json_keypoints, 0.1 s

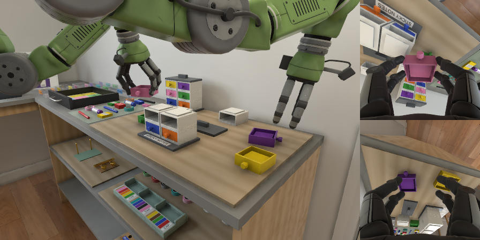R 557 -289 110, -6 20 -98, -95 -30 0, 72, tips 18 -44 147, 18 43 147, -18 43 147, -18 -43 147. L 403 104 152, 27 11 -96, -46 89 -3, 62, tips 18 39 146, 18 -39 146, -18 -39 147, -18 39 147. Base. Camera 9 -479 275, 66 69 -32, 72 -70 -2
{"right": {"points": [563.8, -312.3, 227.7, 600.5, -275.2, 110.3, 513.1, -302.3, 110.1], "thumb": [18.4, -44.1, 146.8], "index": [18.4, 43.4, 147.0], "middle": [-18.4, 43.4, 146.9], "ring": [-18.4, -43.4, 146.8]}, "left": {"points": [370.7, 90.6, 266.9, 384.4, 140.1, 151.0, 422.2, 67.3, 153.5], "thumb": [18.4, 38.8, 146.3], "index": [18.4, -39.2, 146.5], "middle": [-18.4, -39.2, 146.5], "ring": [-18.4, 38.9, 146.5]}, "base": [0.0, 0.0, 0.000]}

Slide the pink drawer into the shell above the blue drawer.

{"right": {"points": [564.0, -312.3, 227.6, 601.0, -275.2, 110.3, 513.2, -302.5, 110.0], "thumb": [18.4, -44.3, 146.8], "index": [18.4, 43.8, 147.0], "middle": [-18.4, 43.8, 146.9], "ring": [-18.4, -43.8, 146.8]}, "left": {"points": [339.5, 74.6, 264.5, 363.1, 114.2, 148.8, 384.3, 50.6, 150.7], "thumb": [18.4, 33.9, 145.6], "index": [18.4, -31.2, 145.6], "middle": [-18.4, -31.2, 145.7], "ring": [-18.4, 31.2, 145.6]}, "base": [-0.1, 0.0, 0.000]}
